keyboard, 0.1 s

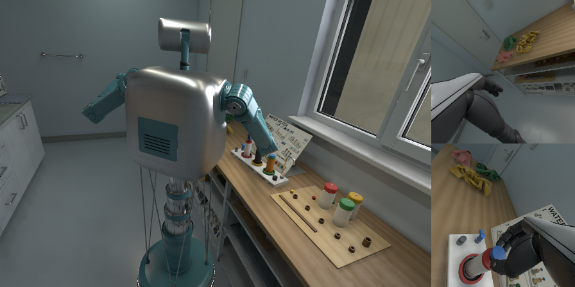R 270 570 1332, -1 100 1, 28 0 96, 25, tips 15 27 124, 24 67 126, 6 67 125. L -449 460 1407, 0 100 0, -38 0 -92, 96, tips 15 12 123, 21 -106 124, 4 -106 125. Base. Camera 741, 4 43 90, 100 -8 0

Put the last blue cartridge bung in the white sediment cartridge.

R> f5 w1 x15
